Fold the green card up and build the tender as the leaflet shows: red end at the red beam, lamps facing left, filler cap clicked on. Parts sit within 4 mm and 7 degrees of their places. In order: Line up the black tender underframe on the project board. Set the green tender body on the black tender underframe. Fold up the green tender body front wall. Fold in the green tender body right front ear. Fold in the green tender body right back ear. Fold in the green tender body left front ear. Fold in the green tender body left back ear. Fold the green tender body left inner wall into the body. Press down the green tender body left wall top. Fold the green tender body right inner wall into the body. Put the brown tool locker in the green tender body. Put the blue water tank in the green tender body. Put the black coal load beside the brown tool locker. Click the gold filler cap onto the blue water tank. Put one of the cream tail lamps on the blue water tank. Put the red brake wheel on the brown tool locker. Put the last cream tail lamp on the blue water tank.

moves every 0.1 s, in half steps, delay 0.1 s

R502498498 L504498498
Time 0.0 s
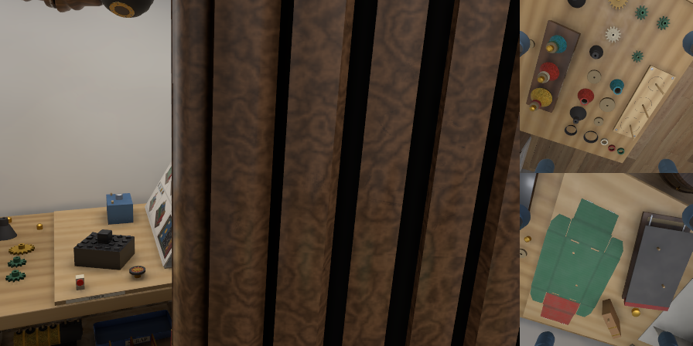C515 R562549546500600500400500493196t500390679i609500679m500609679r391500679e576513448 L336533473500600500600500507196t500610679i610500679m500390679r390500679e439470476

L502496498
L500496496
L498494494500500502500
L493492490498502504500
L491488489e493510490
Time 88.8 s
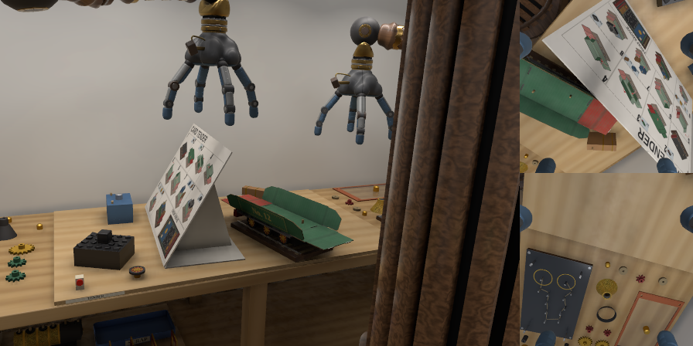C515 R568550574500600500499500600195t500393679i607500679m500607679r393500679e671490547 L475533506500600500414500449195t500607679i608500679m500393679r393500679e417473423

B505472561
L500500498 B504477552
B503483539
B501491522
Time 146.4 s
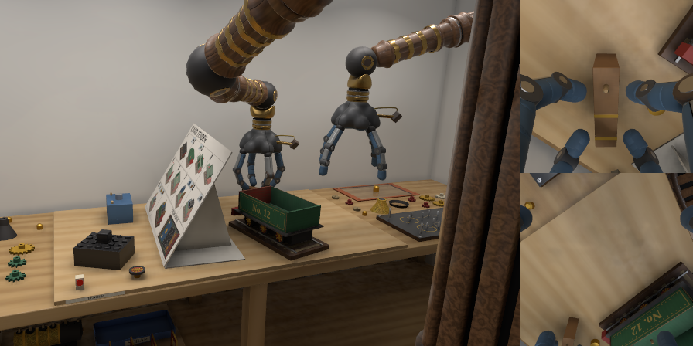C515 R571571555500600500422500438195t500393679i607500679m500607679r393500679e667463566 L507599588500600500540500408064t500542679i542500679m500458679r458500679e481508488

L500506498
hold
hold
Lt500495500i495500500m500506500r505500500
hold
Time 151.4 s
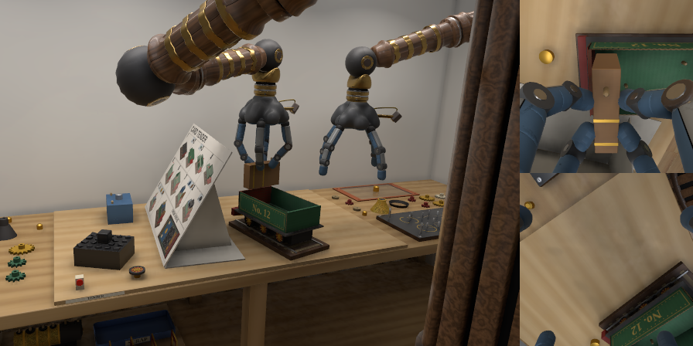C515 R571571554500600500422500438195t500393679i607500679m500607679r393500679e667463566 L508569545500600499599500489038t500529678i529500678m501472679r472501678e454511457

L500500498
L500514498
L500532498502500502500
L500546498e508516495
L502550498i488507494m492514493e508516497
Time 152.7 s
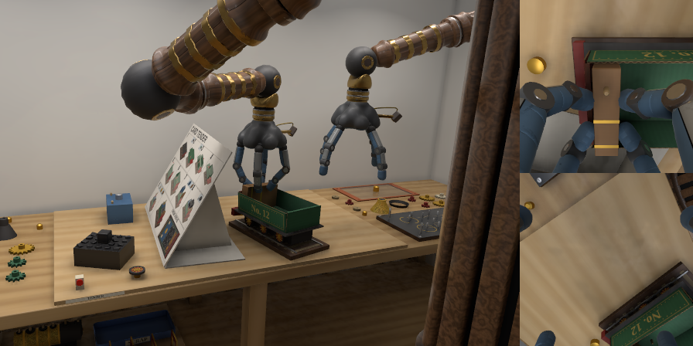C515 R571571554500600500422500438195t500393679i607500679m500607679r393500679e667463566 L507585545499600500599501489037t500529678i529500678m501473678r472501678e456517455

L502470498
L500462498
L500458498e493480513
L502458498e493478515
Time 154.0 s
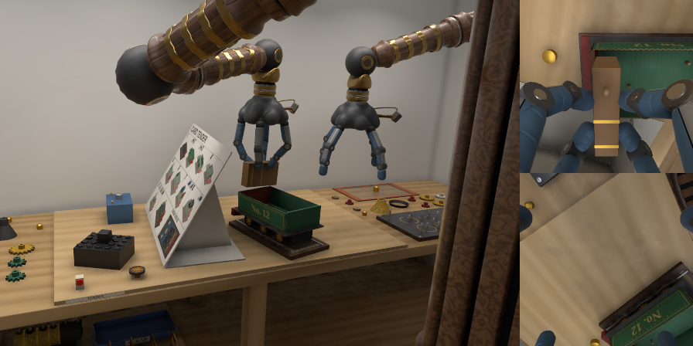C515 R571571554500600500422500438195t500393679i607500679m500607679r393500679e667463566 L507569545499600500599501489037t500529678i529500678m501473678r472501678e453510457

L501522492507498489500
L501534492505500492500
L502540496
L502542500e508514497
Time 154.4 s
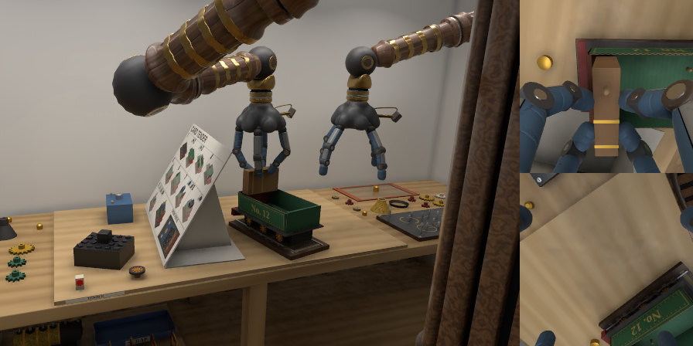C515 R571571554500600500422500438195t500393679i607500679m500607679r393500679e667463566 L508576545505600503599496489037t500529678i529500678m501473678r472501678e454516452

L500540500e506510500
L500532500e506510500
L500526500e508508501
L498518500
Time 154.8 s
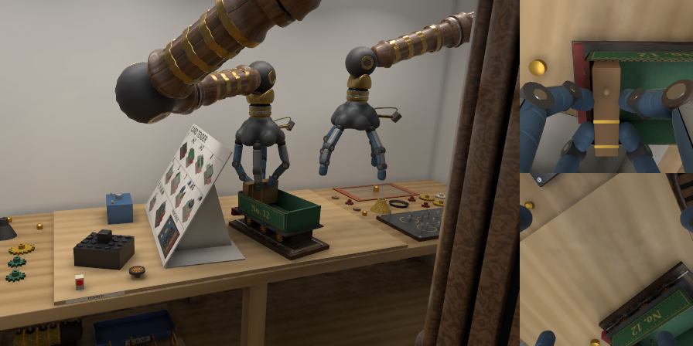C515 R571571555500600500422500438195t500393679i607500679m500607679r393500679e667463566 L508584545505600503599496489037t500529678i529500678m501473678r472501678e455518451

L500512500
L500506498
L502504498
Lt501490496i488508494m491512495
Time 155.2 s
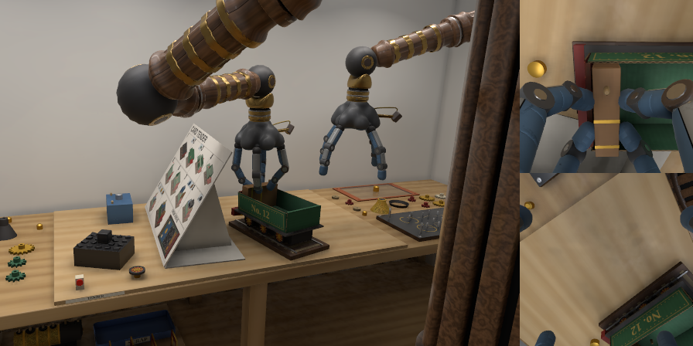C515 R571571554500600500422500438195t500393679i607500679m500607679r393500679e667463566 L507585545504600503599496489037t500529678i528500678m501473677r472502678e456519451

hold
Lt501493497i491504496m496509497r509496496
Lt500498499i497502499m498503499r503498499
Lt500501500i501500500m500499500r499500500
Lt500501500i501500500r499499500
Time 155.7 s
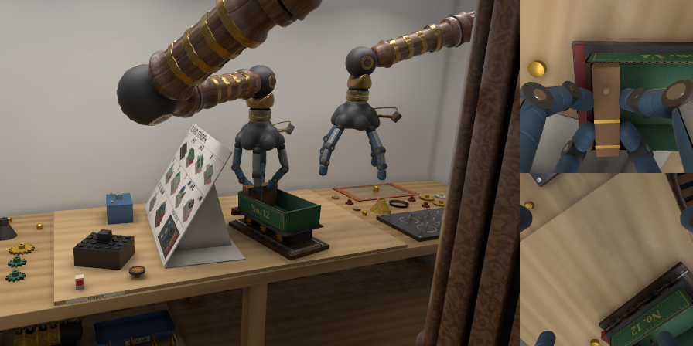C515 R571571554500600500422500438195t500393679i607500679m500607679r393500679e667463566 L507586545504600503599496489039t500531678i530499678m501473677r471503678e456519451

Lt500502499i502500500m500497500r498498500
Li502501500m500497501r497498500
Lt500506500i507501500m500491501r492498500
Lt500509500i510501500m499486502r489497500
Lt500508501i508501501m499484503r490497501
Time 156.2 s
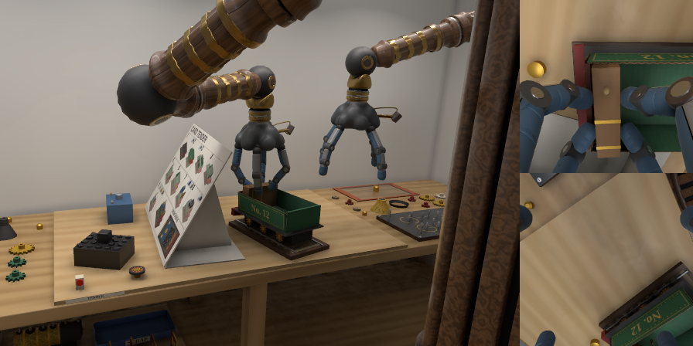C515 R571571554500600500422500438195t500393679i607500679m500607679r393500679e667463566 L507586546504600503599496489045t500535678i534500678m501471676r466502678e456519451

Lt500503501m498484504r496498501
Li501500501m498485505
Lm499485504r501500500
Lm499486505
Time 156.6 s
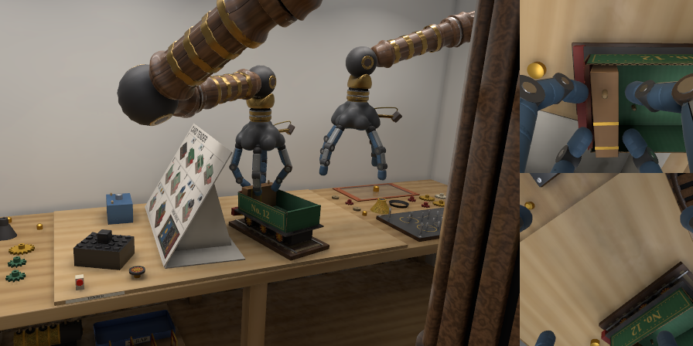C515 R571571554500600500422500438195t500393679i607500679m500607679r393500679e667463566 L508586546504600503599496489057t500540679i540500679m500463677r460500679e456519451

Lm499486505
hold
L498504498500498500500m499487505
L498502498496496504500m499487505
L502498498492496507500m500498501
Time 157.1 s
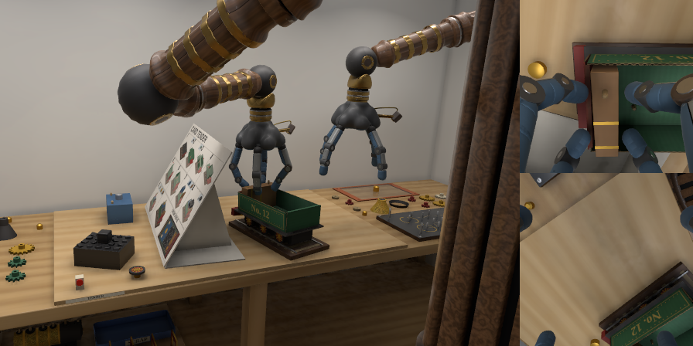C515 R571571554500600500422500438195t500393679i607500679m500607679r393500679e667463566 L507586546502600502600498490070t500540679i540500679m499450682r460500679e456519452

Lm501508498
Lm501510497
L502496496
Lt500495500i495500500m500508499r505500500
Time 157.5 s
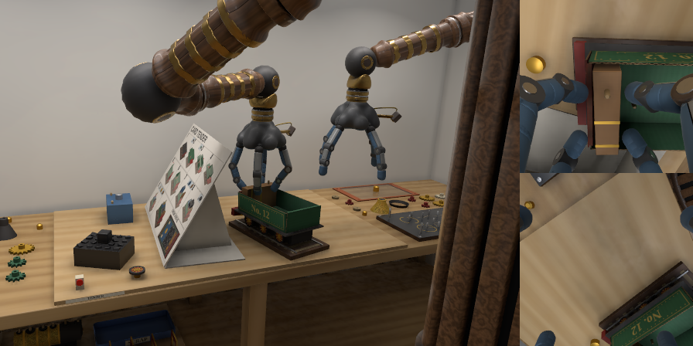C515 R571571555500600500422500438195t500393679i607500679m500607679r393500679e667463566 L507586546501600500600499491063t500540679i540500679m500458680r460500679e457518454

hold
Lt500495500i494500500m500506500r505500500
Lt500495500i494500500m500500499r505500500
Lt500495500i494500500r505500500
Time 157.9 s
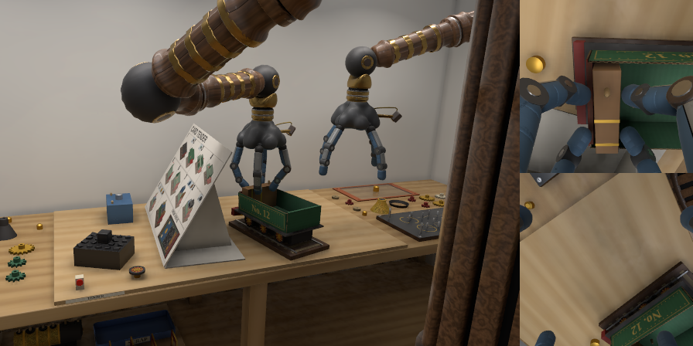C515 R571571554500600500422500438195t500393679i607500679m500607679r393500679e667463566 L507585545501600500600499491051t500534679i535500680m500463679r465500679e457518454

Lt500495500i500500499r505500500
Lt500495500m500499500r505500500
Lt500500499r505500500
Lt500501500m500499501r505500500
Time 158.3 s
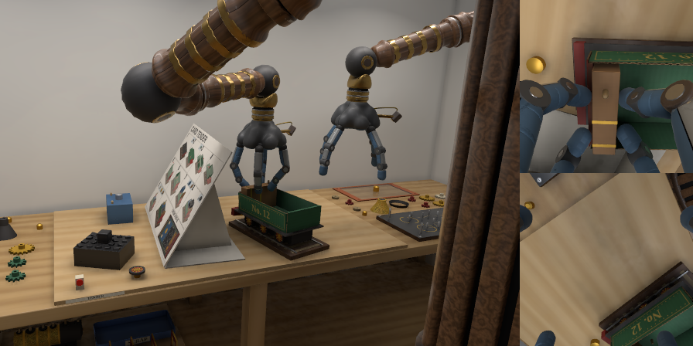C515 R571571554500600500422500438195t500393679i607500679m500607679r393500679e667463566 L508585545501600500600499491048t500529679i535499679m500462678r470500679e457518454

Lr506500500
Lt500499500i498501500m500501500r502500499
Lt500494498i491501497m500508497r507500496
Lt500490495i485501494m500515494r514500492
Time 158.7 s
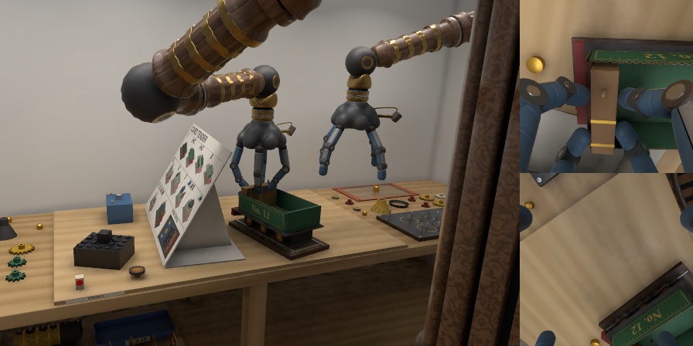C515 R571571554500600500422500438195t500393679i607500679m500607679r393500679e667463566 L508585545501600500600499491047t500529679i535499679m500462679r474500679e457518454

Lt500489495i482501492m500517493r517500491
Lt500491495m499514494
Lm498512495
Lr514498493
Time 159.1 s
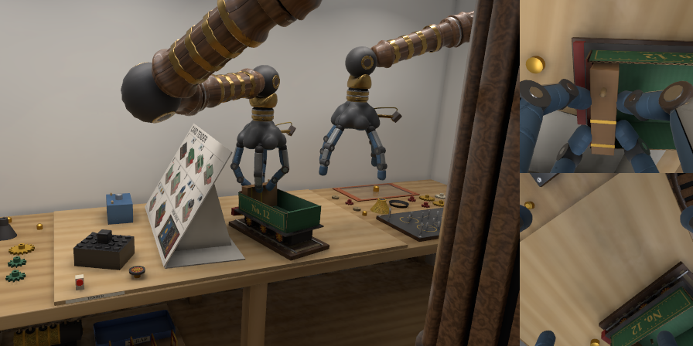C515 R571571554500600500422500438195t500393679i607500679m500607679r393500679e667463566 L508585545501600500600499491040t500526677i532499678m502467677r477502677e457518454

hold
Li485503493
Lm497511495
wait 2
L500496498
L502496500i486504494m497511496r515497493
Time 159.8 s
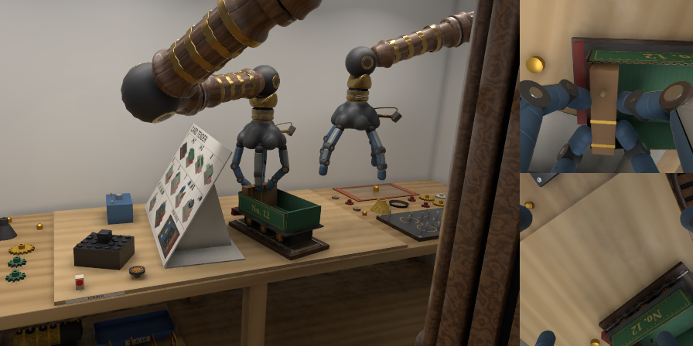C515 R571571554500600500422500438195t500393679i607500679m500607679r393500679e667463566 L507585545501600500600499491039t500526677i531499677m501467677r477502677e457518454

L504496500500504502500
L504500500
L502504500500502500500
L502506498t500496498i493502497m498506498r508498496
